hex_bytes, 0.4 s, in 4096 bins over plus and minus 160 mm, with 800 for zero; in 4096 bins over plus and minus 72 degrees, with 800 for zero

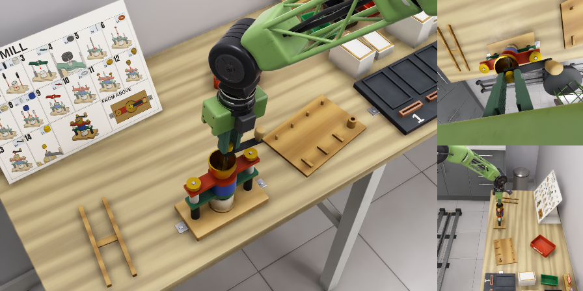R 25 898 679, -8 100 -5, 84 9 54, 17. Base. Camera 1099, 1 79 61, 100 -1 0

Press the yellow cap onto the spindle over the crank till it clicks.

800800800800800800B1C800800800
